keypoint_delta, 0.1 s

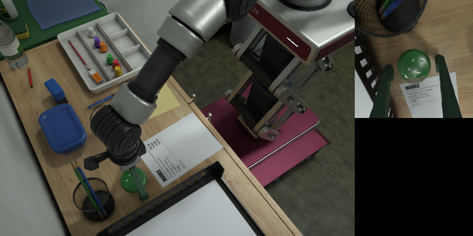R -112 772 311, 2 100 1, -54 0 84, 90. Camera 799, 0 84 55, 100 0 0

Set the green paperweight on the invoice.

R500500500500500499500499500
